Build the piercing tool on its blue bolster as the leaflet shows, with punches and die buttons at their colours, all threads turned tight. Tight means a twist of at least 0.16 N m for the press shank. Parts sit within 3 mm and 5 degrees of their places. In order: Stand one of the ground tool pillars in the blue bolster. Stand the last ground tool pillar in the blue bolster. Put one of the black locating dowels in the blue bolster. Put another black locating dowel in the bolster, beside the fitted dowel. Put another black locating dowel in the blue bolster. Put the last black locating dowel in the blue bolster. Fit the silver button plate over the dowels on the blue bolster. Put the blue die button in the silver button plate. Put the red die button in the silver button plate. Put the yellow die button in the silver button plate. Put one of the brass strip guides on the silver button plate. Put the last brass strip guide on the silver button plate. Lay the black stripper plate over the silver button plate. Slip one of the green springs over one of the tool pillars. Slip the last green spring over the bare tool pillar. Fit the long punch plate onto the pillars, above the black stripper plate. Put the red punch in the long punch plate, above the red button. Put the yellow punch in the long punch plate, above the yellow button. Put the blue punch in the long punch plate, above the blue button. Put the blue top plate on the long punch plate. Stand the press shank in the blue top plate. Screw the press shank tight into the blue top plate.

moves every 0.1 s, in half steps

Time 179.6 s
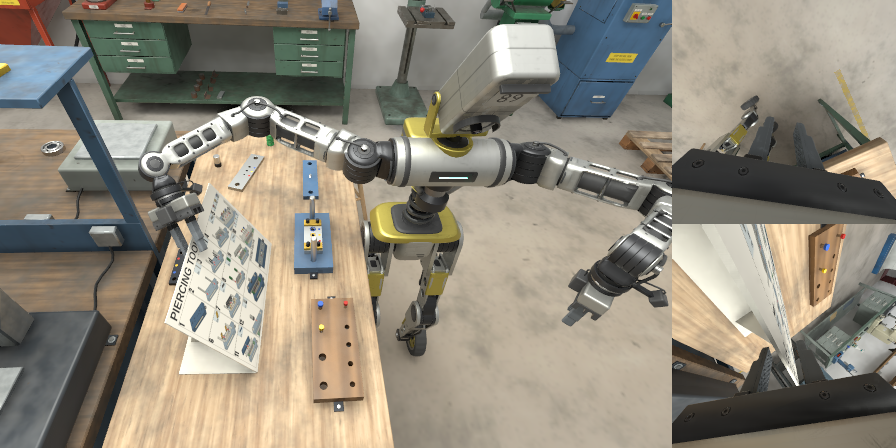C546 R428669385543571444587451504035e456624465 L640670352501600500434500425029e694625399

hold
R500498500501500499465
hold
hold
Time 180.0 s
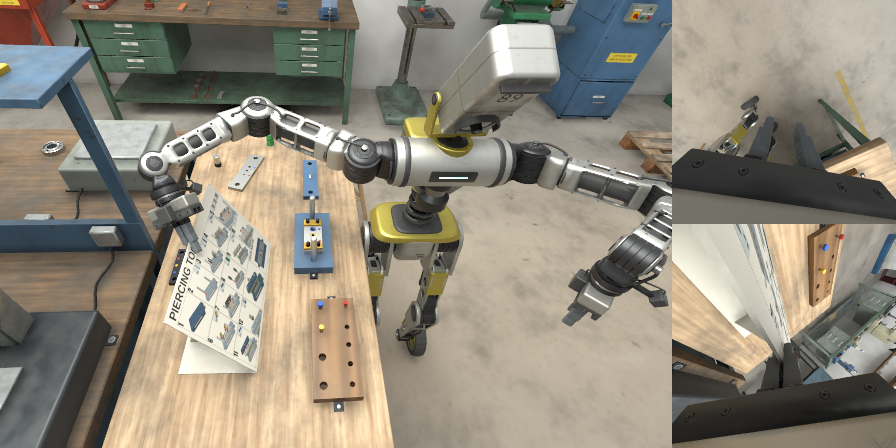C546 R428669385543571445587450504002e456624465 L640670352501600500434500425029e694625399

hold
hold
R503492500
R508486500
R524486500
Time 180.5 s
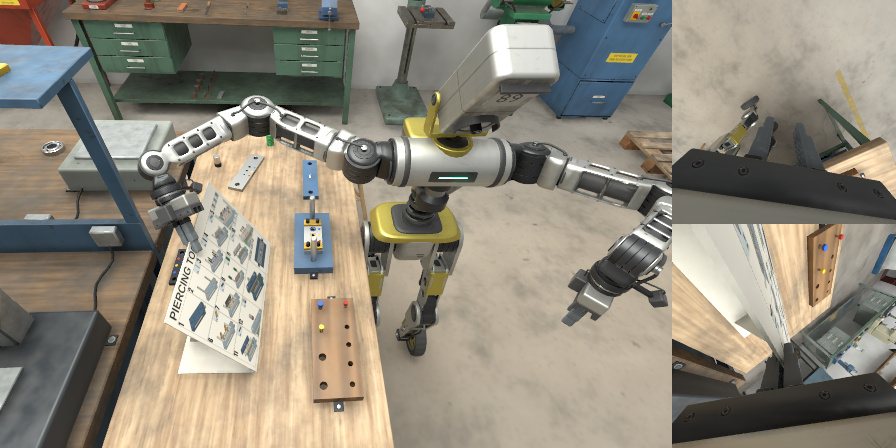C546 R429667385543572445587451504003e456623466 L640670352501600500434500425029e694625399

R538492503
R543498504
R537502504
R523508502
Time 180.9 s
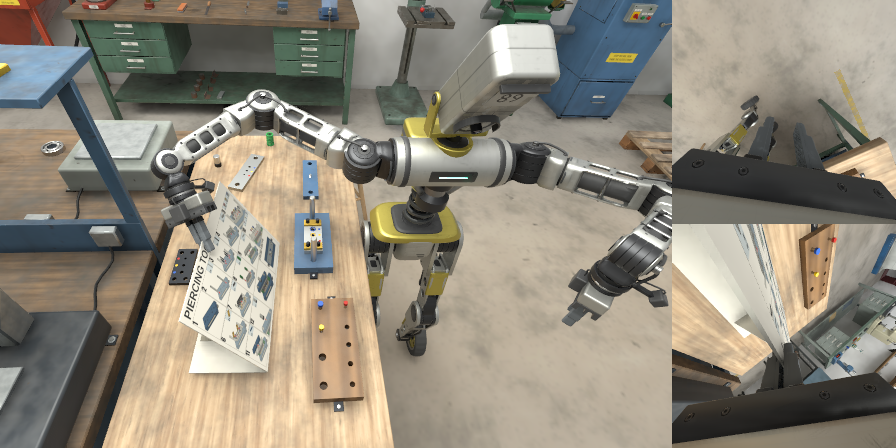C546 R437667385543571444587451504003e459622471 L640670352501600500434500425029e694625399

R507510501
R500506500
hold
hold
